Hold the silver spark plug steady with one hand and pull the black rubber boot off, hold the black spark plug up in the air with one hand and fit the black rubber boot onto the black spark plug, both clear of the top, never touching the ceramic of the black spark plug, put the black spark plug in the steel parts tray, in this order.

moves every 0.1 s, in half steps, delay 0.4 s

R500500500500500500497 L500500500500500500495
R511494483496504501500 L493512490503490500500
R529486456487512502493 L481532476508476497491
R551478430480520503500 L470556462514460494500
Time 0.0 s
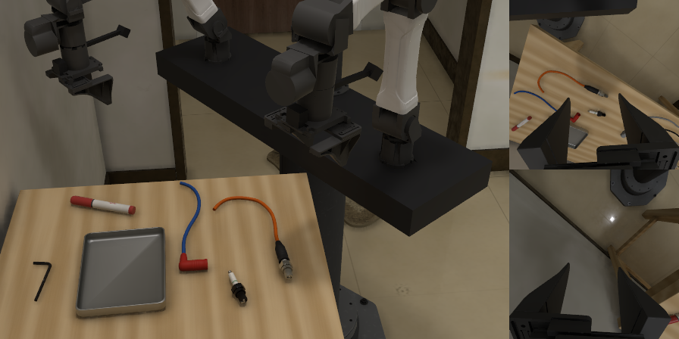C535 R405709621500600498563499423075 L525677513501600503562501422075

R569470411475524503496 L464570451517448491491
R579466404472528503500 L461578448520444491500
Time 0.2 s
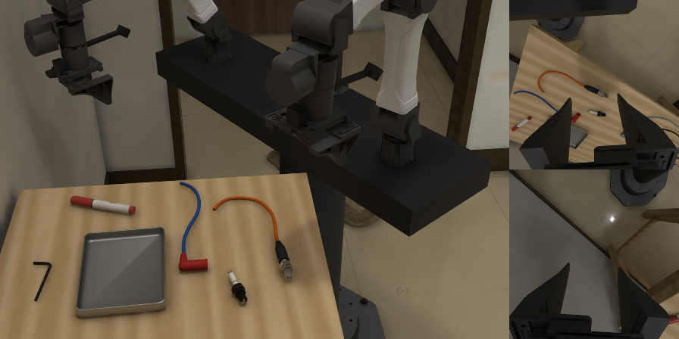C535 R406708620500600498563498422072 L525678512501600503563502423070

R583466403470530502495 L458582445520442491492
R586470405473530502500 L460586450521440490500
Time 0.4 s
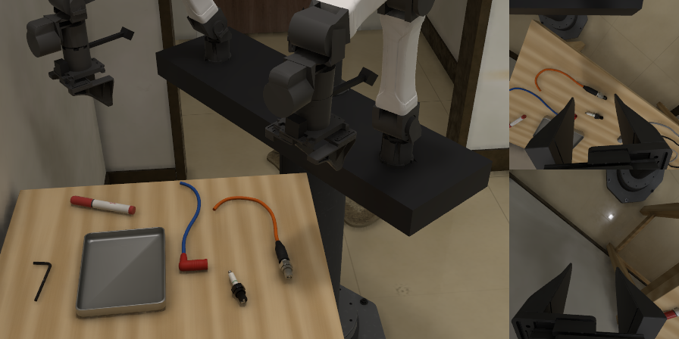C535 R410707614500600493558495418068 L523682510503600509572504431062

R586472408473530502496 L464582457524440487500
R586472408473530502500 L464582457524442487500
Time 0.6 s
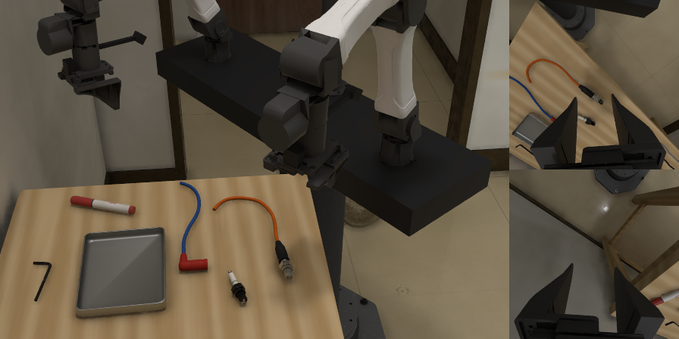C535 R417705605497599485550488414064 L520689505505599516584505446053

R586470408475530503496 L464580457522444488500
R583470405475530503500 L473566465518454490500
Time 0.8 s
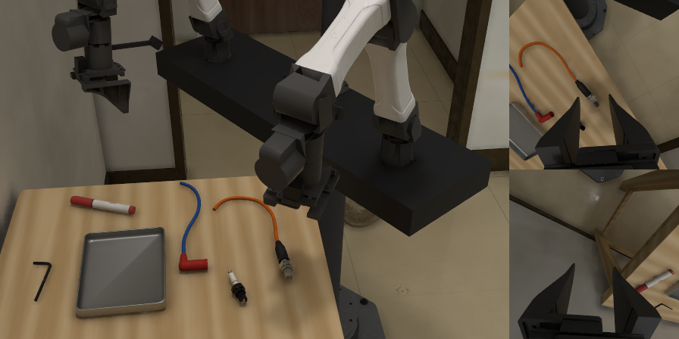C535 R425702596495597477541481411059 L516697501505597524593504463045

R583474403475530503495 L481548476515466493500
R581476403476530502500 L490528487510480496500
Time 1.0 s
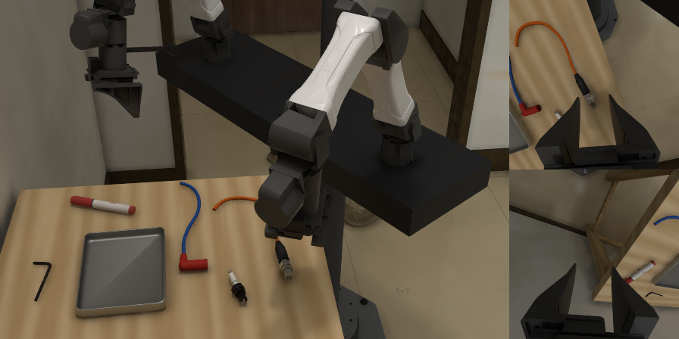C535 R433700586492595469532473409055 L513705497504594533598502482045

R579476404476530502496
R576476398475530503500
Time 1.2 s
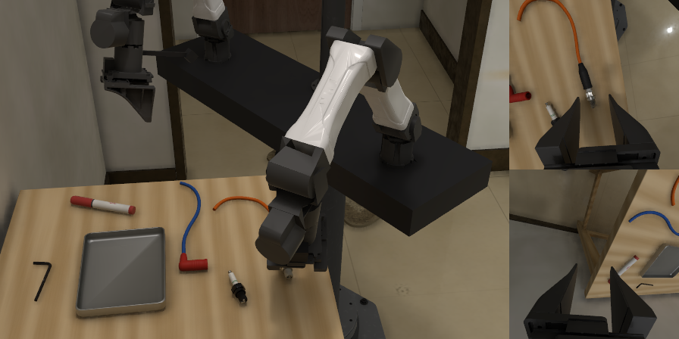C535 R442698577488592463523466409051 L509711493501592539600499498045

R576480396473530502500
R578482400476530502500
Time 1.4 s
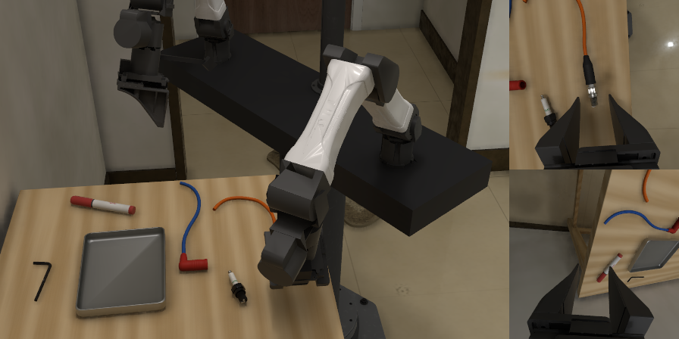C535 R450696568484589457514459410046 L508714492500591541600498505045

R578484405479530502500
R576482407477530503500
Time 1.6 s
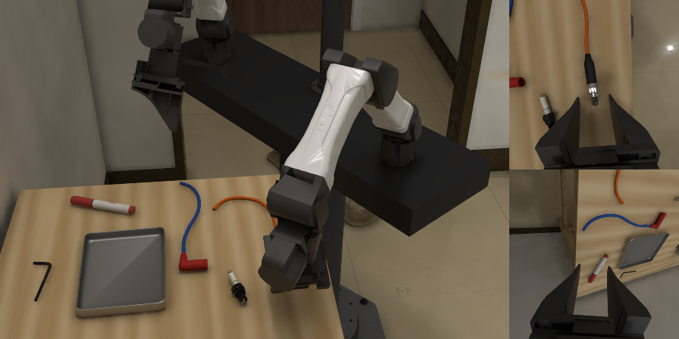C535 R456694562480586453507454412042 L508714492500591541600498505045

R574482413480528503500
R563486430483524503500
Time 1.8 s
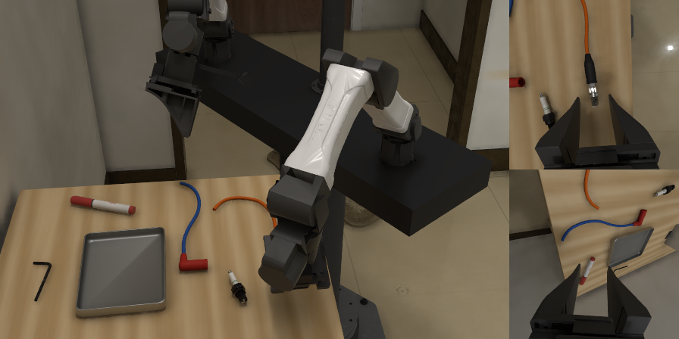C535 R463692552475582448498446416042 L508714492500591541600498505045

R546494450489518503500
R528502471496510501500
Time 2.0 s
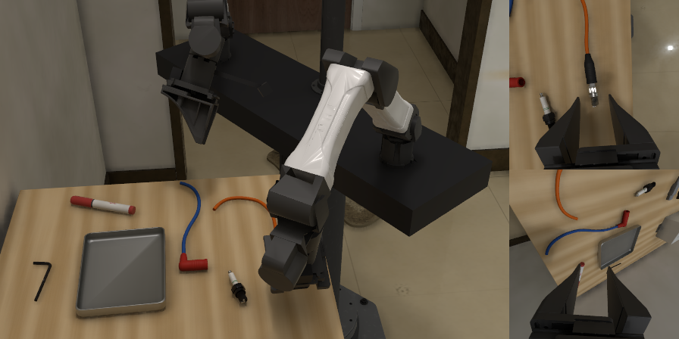C535 R470690543469578445490440420042 L508714492500591541600498505045

R513506487499504501500 L500506500
hold
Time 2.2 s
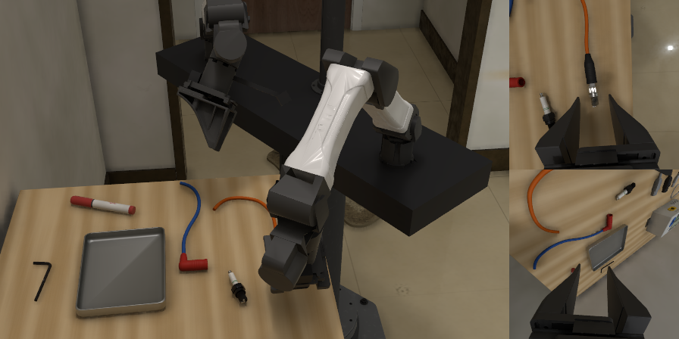C535 R479687533462572442482433428042 L508714492500591541600498505045

R503508497501502501500
hold
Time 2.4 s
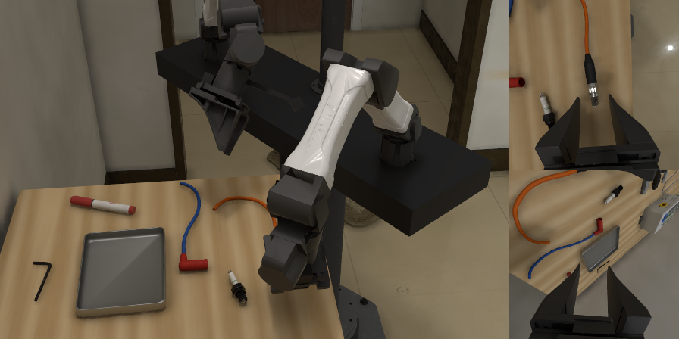C535 R481686530460571442480431430042 L508714492500591541600498505045

hold
L499508499503494500495
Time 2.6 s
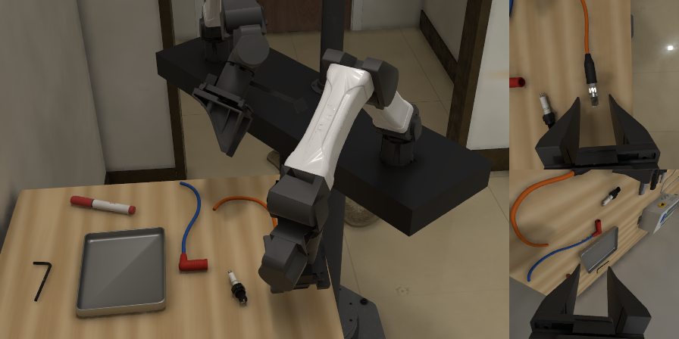C535 R482686530460571442480431431042 L508714492500591541600498505045

L497522489503490500500
L495540482501488501500
L496552485501488501500
L498550493504492501500
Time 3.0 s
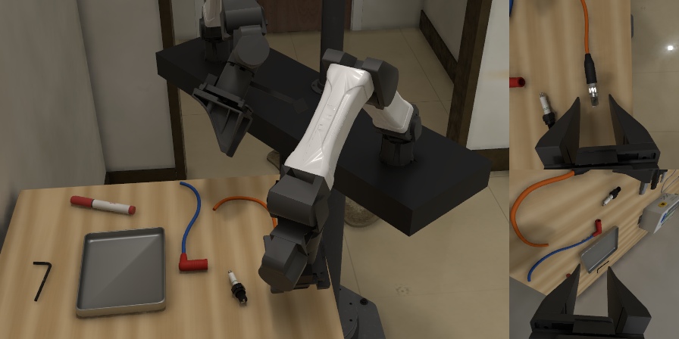C535 R482686530460571442480431430042 L508714492500591541600498505045

L501542501504494501500
L504534504
